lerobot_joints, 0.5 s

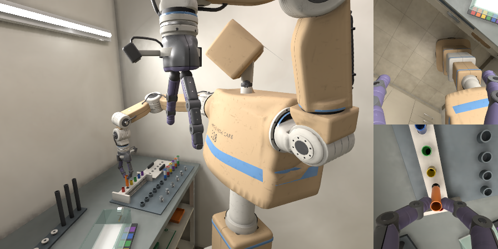R joints 93 47 -115 74 -68 8 -7, 425 -430 124, 0 1 -100, -58 81 1, 10, tips 0 -13 145, 0 13 146. L joints 167 5 -147 83 -84 78 -142, 327 244 554, 0 0 -100, 0 -100 0, 126, tips 0 75 146, 0 -74 147. Torso joints 649. Base. Camera 430 564 646, -32 -91 -25, -94 33 -1
{"right_j1.pos": 92.7, "right_j2.pos": 47.1, "right_j3.pos": -114.7, "right_j4.pos": 74.4, "right_j5.pos": -68.2, "right_j6.pos": 8.0, "right_j7.pos": -7.2, "right_grip.pos": 8, "right_thumb_x.pos": 0.0, "right_thumb_y.pos": -12.9, "right_thumb_z.pos": 145.4, "right_index_x.pos": 0.0, "right_index_y.pos": 13.3, "right_index_z.pos": 145.8, "left_j1.pos": 167.2, "left_j2.pos": 5.5, "left_j3.pos": -146.5, "left_j4.pos": 83.3, "left_j5.pos": -83.7, "left_j6.pos": 78.4, "left_j7.pos": -141.5, "left_grip.pos": 100, "left_thumb_x.pos": 0.0, "left_thumb_y.pos": 74.5, "left_thumb_z.pos": 146.0, "left_index_x.pos": 0.0, "left_index_y.pos": -74.1, "left_index_z.pos": 146.5, "t1.pos": 648.7, "forward.pos": 0.0, "left.pos": 0.0, "turn_left.pos": 0.0}

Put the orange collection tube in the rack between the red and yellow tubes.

{"right_j1.pos": 88.4, "right_j2.pos": 45.6, "right_j3.pos": -116.7, "right_j4.pos": 71.9, "right_j5.pos": -62.6, "right_j6.pos": 7.2, "right_j7.pos": -7.2, "right_grip.pos": 0, "right_thumb_x.pos": 0.0, "right_thumb_y.pos": 2.1, "right_thumb_z.pos": 138.7, "right_index_x.pos": 0.0, "right_index_y.pos": -9.0, "right_index_z.pos": 135.2, "left_j1.pos": 167.2, "left_j2.pos": 5.6, "left_j3.pos": -146.4, "left_j4.pos": 83.3, "left_j5.pos": -83.7, "left_j6.pos": 78.3, "left_j7.pos": -141.5, "left_grip.pos": 100, "left_thumb_x.pos": 0.0, "left_thumb_y.pos": 74.5, "left_thumb_z.pos": 146.0, "left_index_x.pos": 0.0, "left_index_y.pos": -74.1, "left_index_z.pos": 146.5, "t1.pos": 648.9, "forward.pos": 0.0, "left.pos": 0.0, "turn_left.pos": 0.0}
